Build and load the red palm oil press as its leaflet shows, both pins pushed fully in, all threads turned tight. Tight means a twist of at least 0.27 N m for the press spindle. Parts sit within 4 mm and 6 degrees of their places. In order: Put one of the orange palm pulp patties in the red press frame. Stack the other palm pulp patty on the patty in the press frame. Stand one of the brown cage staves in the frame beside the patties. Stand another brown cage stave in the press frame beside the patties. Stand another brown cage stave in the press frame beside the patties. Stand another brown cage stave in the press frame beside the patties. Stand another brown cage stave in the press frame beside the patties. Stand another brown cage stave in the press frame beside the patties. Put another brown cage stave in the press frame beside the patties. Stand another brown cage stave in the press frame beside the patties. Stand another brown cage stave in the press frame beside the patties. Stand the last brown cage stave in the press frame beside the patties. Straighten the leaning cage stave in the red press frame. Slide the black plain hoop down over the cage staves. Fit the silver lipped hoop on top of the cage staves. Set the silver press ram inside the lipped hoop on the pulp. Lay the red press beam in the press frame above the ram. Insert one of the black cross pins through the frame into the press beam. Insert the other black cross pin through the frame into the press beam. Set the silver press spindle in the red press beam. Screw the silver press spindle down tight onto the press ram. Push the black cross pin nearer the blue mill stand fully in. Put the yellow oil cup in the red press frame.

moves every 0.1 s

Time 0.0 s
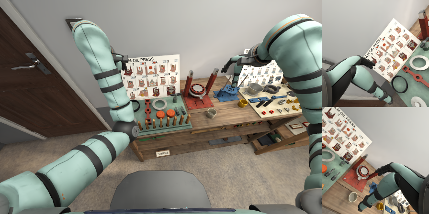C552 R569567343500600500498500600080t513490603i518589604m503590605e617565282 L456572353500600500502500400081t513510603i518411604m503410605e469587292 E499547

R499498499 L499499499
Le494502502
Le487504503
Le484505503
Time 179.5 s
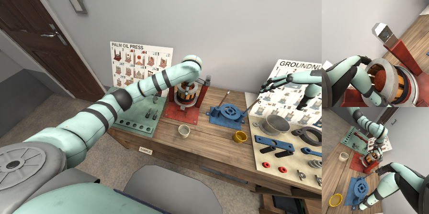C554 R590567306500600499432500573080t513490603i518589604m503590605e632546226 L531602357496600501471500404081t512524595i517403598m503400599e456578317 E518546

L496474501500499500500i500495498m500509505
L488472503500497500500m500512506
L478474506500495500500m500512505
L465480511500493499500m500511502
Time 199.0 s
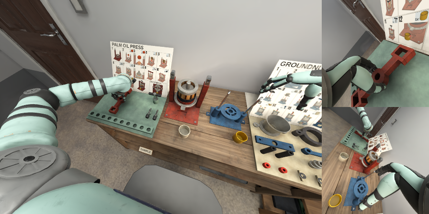C554 R591567306500600499432500573080t513490603i518589604m503590605e633546226 L430626359501600501593500464036t513485604i518436605m503437605e396563303 E518546

L507461496500506500500
L515464494500511500500
L527465490500516500500
L538466487500520500500e508495508
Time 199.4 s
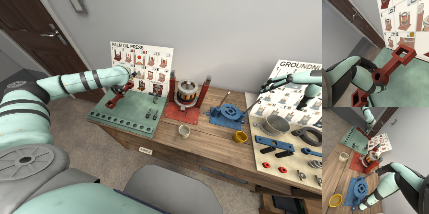C554 R591567306500600499432500573080t513490603i518589604m503590605e633546226 L437611357501600501586500450036t512486605i519437605m504438605e395556304 E518546

L544468485500520501500
L545470484500519500500
L547471484500520500500e521490516
L547473483500520500500e523488517
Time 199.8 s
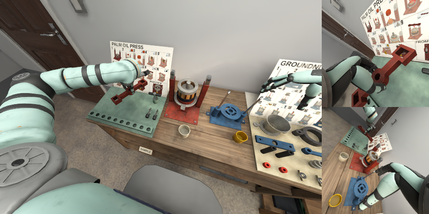C554 R591567306500600499432500573080t513490603i518589604m503590605e633546226 L456599351500600501567501426036t512486605i519437605m504438605e401552310 E518546

L546473483499519500500e525484517
L546474484499519500500t505466489i498521494e527483517
L548474486500519499500e530482516
L548474487500519499500e530484514
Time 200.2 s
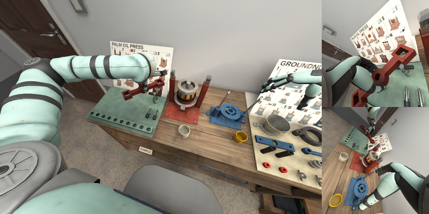C554 R591567306500600499432500573080t513490603i518589604m503590605e633546226 L474590345500600500546500411036t513486605i519437605m504438605e412545317 E518546

L548473488500519500500e533490513
L548474490500519500500e535497512
L549475492500520499500e535502510
L549474494500520499500
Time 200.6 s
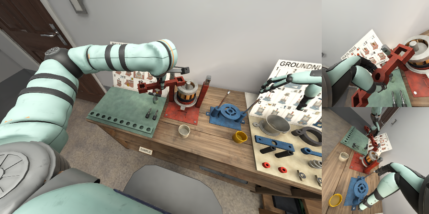C554 R591567306500600499432500573080t513490603i518589604m503590605e633546226 L499579341499600500514500401036t514485605i518437605m503438605e428542323 E518546

L548475496500520499500
L548476499500520499500t502467488m500510497
L544479504500520499500e535519502
L537483511501518499500e531523500
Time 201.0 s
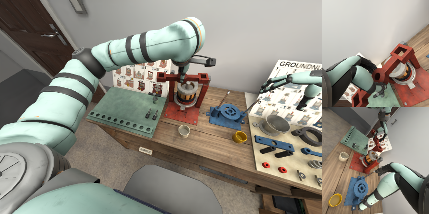C554 R590568306500600499432500573080t513490603i518589604m503590605e632546226 L520570342499600500483499402036t514485605i518437605m503438605e444546325 E518546

L526491520501512499500e523520499
L516496528501507499500e516516498
L510499530e512512498
L506500526e510508498
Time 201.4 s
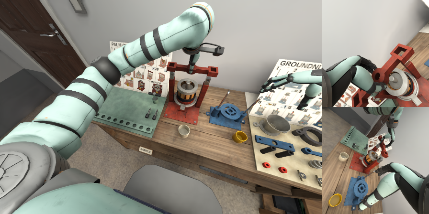C554 R590567306500600499432500573080t513490603i518589604m503590605e632546226 L529569353499600500470500405036t514485605i518436605m503438605e452551324 E518546

L503500514e506505498
L500498503t501468489i499523494e501503499
Le499502500
hold
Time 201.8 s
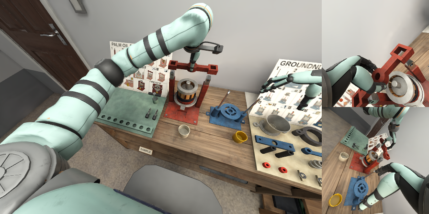C554 R590567306500600499432500573080t513490603i518589604m503590605e632546226 L530570357500600500470500405036t514485604i518436606m503437605e454553324 E518546

L498495500500500499500
hold
hold
hold
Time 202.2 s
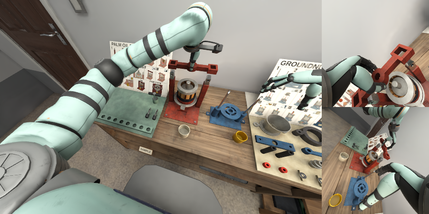C554 R590567306500600499432500573080t513490603i518589604m503590605e632546226 L530570357500600500470500405036t513485604i518436606m503437605e454553324 E518546

hold
hold
L497496498
hold
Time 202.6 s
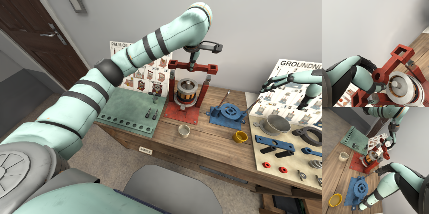C554 R590567306500600499432500573080t513490603i518589604m503590605e632546226 L530570357500600500470500405036t513485604i518436606m503437605e453553324 E518546

Lt501468489i499523493m501511497
hold
hold
L498499499499501499500
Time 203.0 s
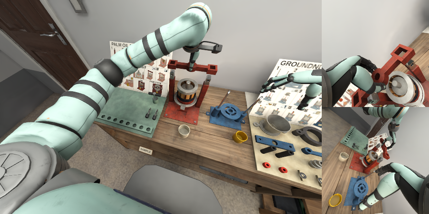C554 R590567306500600499432500573080t513490603i518589604m503590605e632546226 L530570357500600500470500405036t512485604i517436606m503437606e453553324 E518546

L498503499499503499500
L498505499499504499500
L499506499499503499500
L499506499
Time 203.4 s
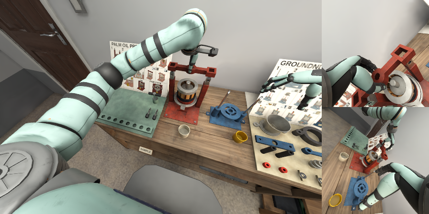C554 R590567306500600499432500573080t513490603i518589604m503590605e632546226 L530573357502600498466499406036t512485604i517436606m503437606e452556323 E518546

L499507499500501500500
L498508499
L498509499
L498513498
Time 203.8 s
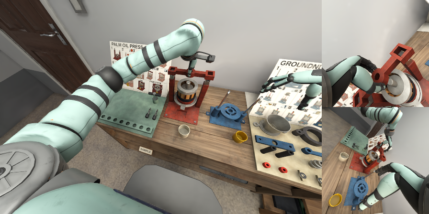C554 R590567306500600499432500573080t513490603i518589604m503590605e632546226 L530579357502600498465499406036t512485604i517436606m503437606e451559323 E518546

L499516498
L499513499
L498508498
L498502498
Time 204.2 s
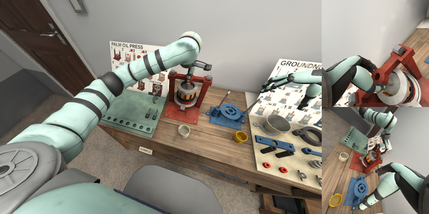C554 R590567306500600499432500573080t513490603i518589604m503590605e632546226 L530586357502600498465499406036t512485604i517436606m503437606e450564322 E518546

hold
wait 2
L498499499t500483496i500512497m501506498
Lt500499500i500500501m500501500
Lt500501500i500499500m500499500
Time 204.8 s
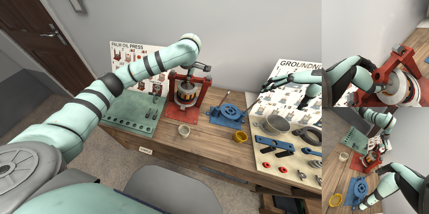C554 R590567306500600499432500573080t513490603i518589604m503590605e632546226 L530587357502600499465499406037t513485604i518435606m503436605e450564322 E518546

Lt500501500i500499500m500498500
Lt500502500i500499500m500498500
Lt500502500i500498500m500497500
L499498499t500509500i500492500m500493500
Lt500507500
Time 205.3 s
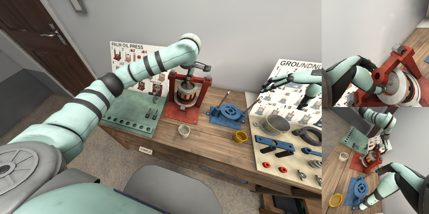C554 R590567306500600499432500573080t513490603i518589604m503590605e632546226 L530587357502600498465499406045t513489605i518431606m503432606e450564322 E518546

Lt500505500i500496500m500496500
Lt500501500i500501500
L498492499t500493500i500504500m500505500
L498480499500501500500t500489500i500509500
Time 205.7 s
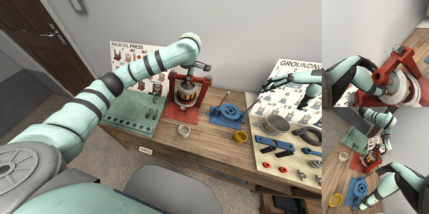C554 R590567306500600499432500573080t513490603i518589604m503590605e632546226 L530586357502600498465499406052t513493605i518428606m503429606e450563322 E518546

L494475496500505500500i500509500m500505500
L489479492502513500500t500496500i500505500m500506500
L481488486503520501500t500497500i500504500m500506500
L472499479504525502500t500494499i500506499m500504499
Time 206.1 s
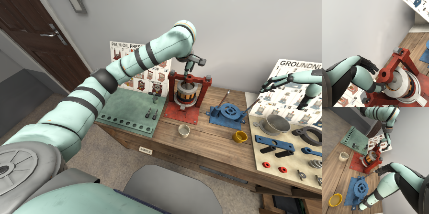C554 R590567306500600499432500573080t513490603i518589604m503590605e632546226 L526578354501600501448501414036t513485605i518436606m503436606e444561323 E518546

L466511476504528502500t500499500i500502500
L465522476504529502500m500501500
L466530478504528502500t500502500i500499500
L468535480503527502500
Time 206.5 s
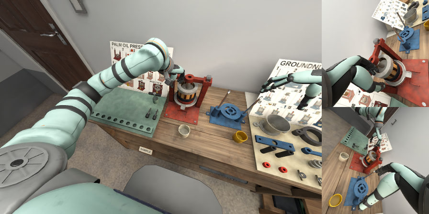C554 R590567306500600500432500573080t513490603i518589604m503590605e633546226 L511587344500600509417505444032t513483605i518438606m503438605e424572317 E518546

L469538481503527502500e464531473
L470540482504526502500e468529470
L470540483504525502500e470523470
L470540483503525502500e472518471
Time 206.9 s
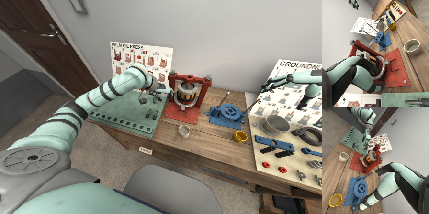C554 R591567306500600500432500573080t513490603i518589604m503590605e633546226 L498605336502599515402504481032t513483604i518439605m503439605e409584304 E518546

L471540483503526502500e476515473
L471540484504526502500e479512475
L474535486504523502500e484509479
L480527489503518502500
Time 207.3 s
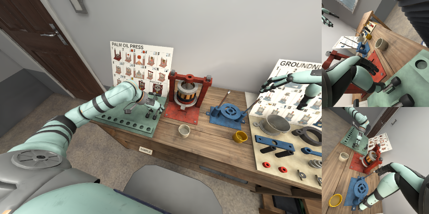C554 R591567306500600499432500573080t513490603i518589604m503590605e633546226 L486622330506598519402502519032t513483604i518439605m503439605e399589292 E518546

L487517492502511501500
L494507496501505501500
hold
hold
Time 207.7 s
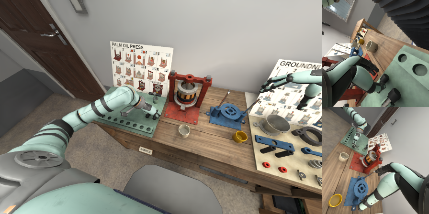C554 R591567306500600499432500573080t513490603i518589604m503590605e633546227 L483627328507598521405500530032t513483604i518439605m503439605e398590290 E518546

L500498499
hold
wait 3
L500499500
L501499500
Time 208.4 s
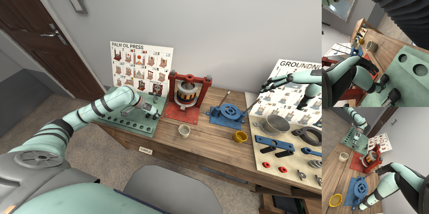C554 R591567306500600499432500573080t513490603i518589604m503590605e633546227 L483627328506598520405500530032t513483604i518439605m503439605e398590290 E518546

hold
hold
hold
L500506499t500497500i500502500m500501500
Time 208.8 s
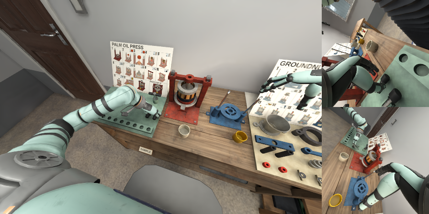C554 R591567306500600499432500573080t513490603i518589604m503590605e633546227 L483627328506598520405500530032t513483604i518439605m503439605e398590290 E518546

L500513500499500500500t501493499i500505499m500503499
L500514500t500498500i500502500m500501500
L500512499i500499500
L500506499
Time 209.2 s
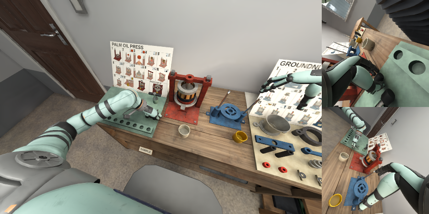C554 R591567306500600499432500573080t513490603i518589604m503590605e633546226 L484634328506598519405500530027t513480604i518441605m503440605e399593288 E518546

L500501499t500502500
hold
Lt500498500i500503500m500503500
Lt500496500i500505500m500505500
Li500505500m500505500
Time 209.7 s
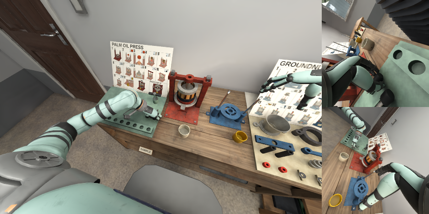C554 R591567306500600499432500573080t513490603i518589604m503590605e633546227 L484634328506598520405500530025t513480604i518442605m503442605e400594288 E518546

Lt500496500i500505500m500506500
Lt500497500i500505500m500506500
Lt500497500i500505500m500506500
Lt500501500m500500499
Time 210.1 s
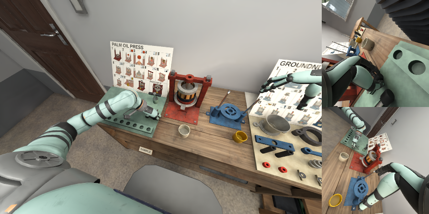C554 R591567306500600499432500573080t513490603i518589604m503590605e633546227 L484634328506598520405500530018t513478605i518447606m503447606e400594288 E518546

Lt500493498i500504498m501503498
L499499500t501485496i500508497m501505497
Lt502478493i499511496m501508497
L499496499t502480493i499511496
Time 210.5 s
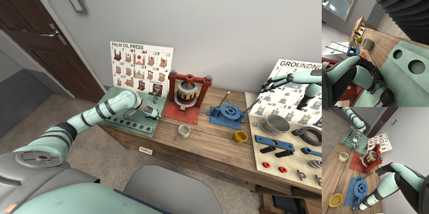C554 R591567306500600499432500573080t513490603i518589604m503590605e633546227 L484634328506598520405500530016t513476604i518448605m504447605e400594288 E518546

L500487499i499512496m500508497
L502476499
L509468499
L518464498e511489520
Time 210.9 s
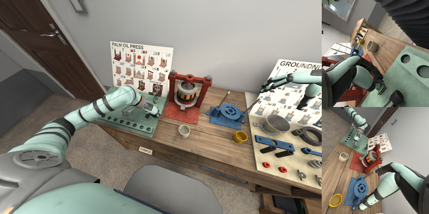C554 R591567306500600499432500573080t513490603i518589604m503590605e633546227 L486625328506598520405500530015t513475604i517448605m504447605e399589292 E518546

L529463497e521491525
L537463496e529490529
L541465496e534489530
L542466496e538488529
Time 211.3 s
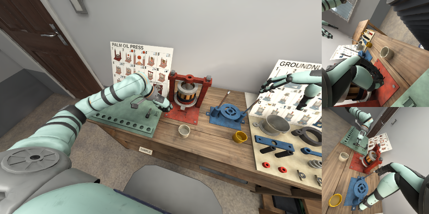C554 R591567306500600499432500573080t513490603i518589604m503590605e633546227 L501610327506598520405500530015t513475604i517448605m504447605e411585305 E518546

L543467496e541487527
L543468497e543486524
L544470499
L545472501
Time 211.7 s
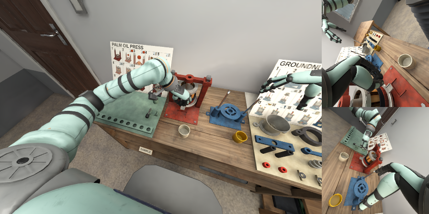C554 R591567306500600499432500573080t513490603i518589604m503590605e633546226 L521596326506598519405500530015t513475604i517448605m504447605e430577316 E518546

L545473503
L544474504
L537479504
L527484503
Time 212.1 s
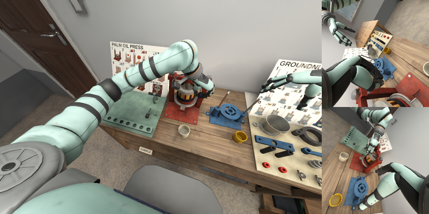C554 R590567306500600499432500573080t513490603i518589604m503590605e632546226 L540586328505598519405499530015t513475604i517448605m504447605e449568321 E518546

L514491502
hold
L498498500
hold
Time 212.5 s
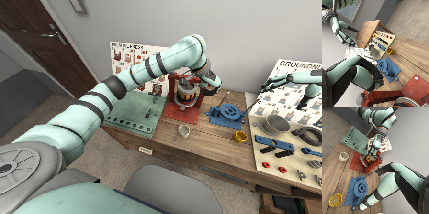C554 R590567306500600499432500573080t513490603i518589604m503590605e632546226 L544584329506598519405500530015t513475604i517448605m504447605e453567321 E518546

hold
hold
L500499501501500499500
L501499504502501499500
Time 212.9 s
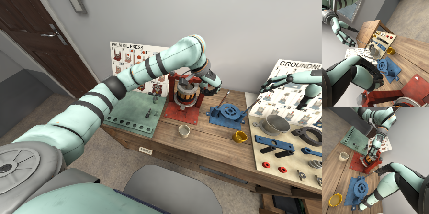C554 R590567306500600499432500573080t513490603i518589604m503590605e632546226 L544584329506598520405500530015t513475604i517448605m504447605e453567321 E518546

L501499506502501500500
L502498508
L502498509
L502499510
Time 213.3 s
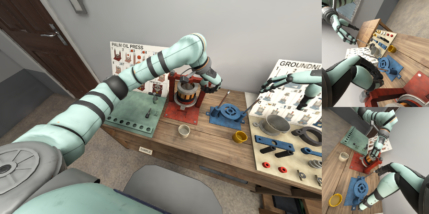C554 R590567306500600499432500573080t513490603i518589604m503590605e632546226 L546584333507597521405500531015t513475604i517448605m504447605e454566321 E518546

L503499513
L504498515e510501498
L504498516
L503498515
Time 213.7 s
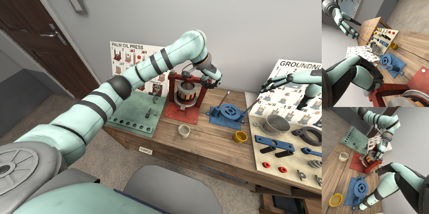C554 R590567306500600499432500573080t513490603i518589604m503590605e632546226 L548584340507597521405500531015t513475604i517448605m504447605e458566321 E518546

L502498511
L501499508
L500499504
hold
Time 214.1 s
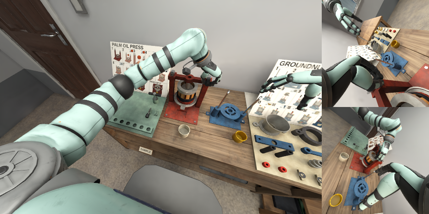C554 R590567306500600500432500573080t513490603i518589604m503590605e633546227 L549584344507597521405500531015t513475604i517448605m504447605e460565321 E518546

hold
L499499502
L499498501t501486496i500510496m499506498
Lt500495499i500503499m500502499
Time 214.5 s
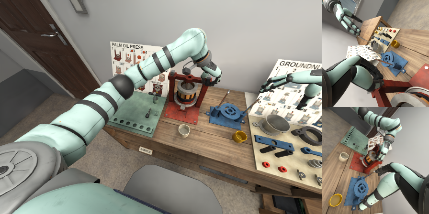C554 R591567307500600499432500573080t513490603i518589604m503590605e633546227 L549584344507597521405500531015t513476604i517448605m504448605e460565321 E518546

Lt500501500i500499500m500499500
Lt500501500i500498500m500498500
Lt500501499i500498500m500498500
Lt500501499i500497500m500497500
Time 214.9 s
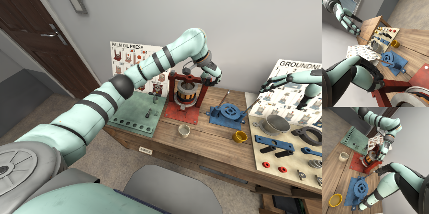C554 R591567306500600499432500573080t513490603i518589604m503590605e633546227 L549584344507597521405500531019t513478604i518446605m505447605e460565321 E518546

Lt500505500i500493500m500492500
Lt500506500m499490500
Lt500505501m499490501
L499499499t499501501m498492501
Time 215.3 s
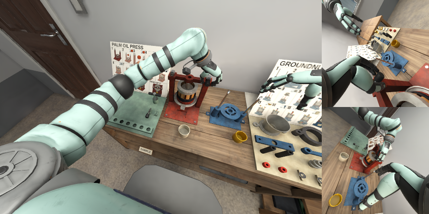C554 R590567306500600499432500573080t513490603i518589604m503590605e632546226 L549584344507597522405500531032t513483604i518440605m504439605e460565321 E518546

L498498497i500499500m498497501
L495490489i500499500m499501500
L491484482m500503500
L486487481
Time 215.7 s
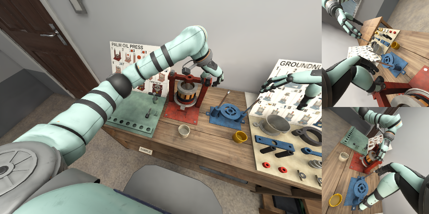C554 R590567306500600499432500573080t513490603i518589604m503590605e632546226 L547581340507597522405500531033t512483605i518439605m503437605e457564321 E518546

L480494483
L470505488
L461516491
L457523494
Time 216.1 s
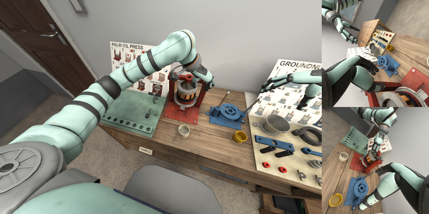C554 R590567306500600499432500573080t513490603i518589604m503590605e632546226 L535583334507597522405500530032t512483605i518438605m503438605e444568322 E518546

L456526496
L456528497498500501500e460523486
L457529498e461523483
L457529499e461519480
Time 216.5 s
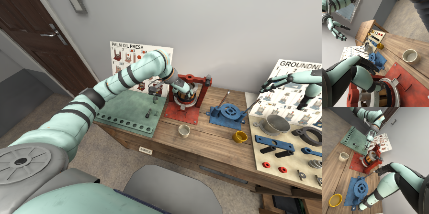C554 R590567306500600499432500573080t513490603i518589604m503590605e633546226 L517595333507597521405500530032t512483605i518438605m503438605e426578315 E518546

L457529499e462517478
L457529499
L457530499499499501500
L457529498
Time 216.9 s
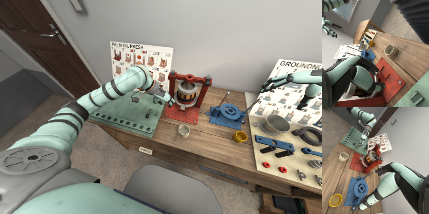C554 R591567306500600499432500573080t513490603i518589604m503590605e633546226 L498609332507598520405500530032t512483605i518438605m503438605e409584304 E518546

L458529498
L458529499
L460528499e477508471
L467523499
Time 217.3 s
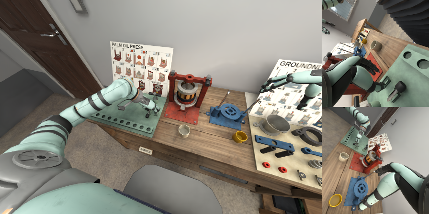C554 R591567306500600499432500573080t513490603i518589604m503590605e633546226 L479622332507598520405501530032t512483605i518438605m503438605e396588291 E518546

L475516499
L487508499
L496502499
hold
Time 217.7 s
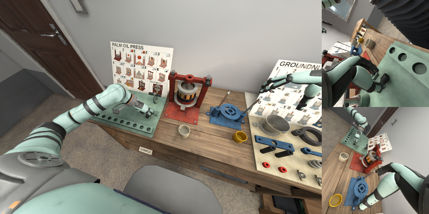C554 R591567306500600499432500573080t513490603i518589604m503590605e633546227 L473627332506598520405500530032t512483605i518438605m503438605e393588286 E518546

L500498499499500500500
hold
hold
L500506499t500499500
